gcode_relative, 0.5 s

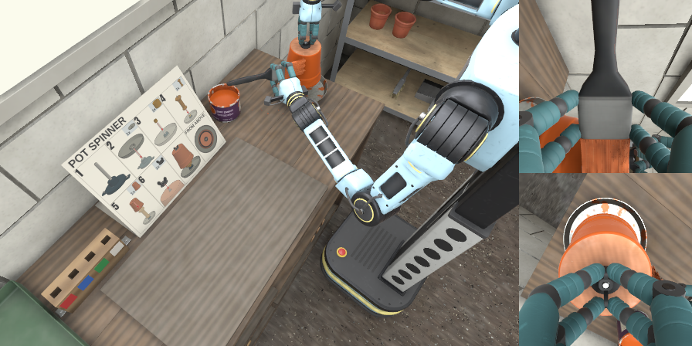R 591 -61 235, -1 0 -100, -67 74 1, 1, tips 18 -8 131, 19 9 131, -19 9 130, -19 -8 131. L 593 78 182, 87 -49 -11, 8 -7 99, 44, tips 19 30 130, 19 -31 131, -19 -30 131, -19 30 130. Base. Camera 83 757 935, 35 -40 -85, -76 -65 -1

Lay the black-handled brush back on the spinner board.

T1 G91 G1 X-17.2 Y-19.9 Z37.9 A3.8 B-3.4 C-0.2 S66.9
T1 M100 (thumb) 0.0 -36.2 1.0
T1 M100 (index) 0.0 37.4 1.1
T1 M100 (middle) 0.0 38.1 1.8
T1 M100 (ring) 0.0 -38.1 1.0
T2 G91 G1 X-30.1 Y76.1 Z-15.1 A6.2 B9.7 C-0.7 S29.3
